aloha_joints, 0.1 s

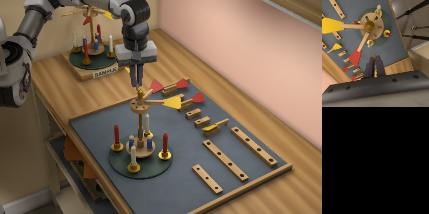R joints -52 110 71 123 -117 -94 30, 594 -97 237, 0 -1 -100, -97 26 0, 7. Torso joints 661. Base. Camera 69 -1061 973, 43 67 -60, 85 -52 2
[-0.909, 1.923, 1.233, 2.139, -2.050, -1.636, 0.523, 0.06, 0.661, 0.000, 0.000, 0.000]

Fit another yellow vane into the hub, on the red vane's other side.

[-0.831, 1.955, 1.172, 2.154, -2.113, -1.646, 0.204, 0.00, 0.663, 0.000, 0.000, 0.000]
